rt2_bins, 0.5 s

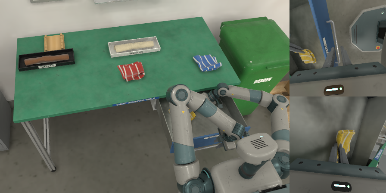R 612 6 729, 0 68 -73, 0 73 68, 6. L 307 -32 827, 24 0 -97, -97 1 -24, 24. Base. Camera -269 605 2195, 58 -18 -80, -24 -97 5

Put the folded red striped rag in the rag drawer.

0 128 132 132 128 128 128 217 129 130 139 129 128 130 202 128 128 128
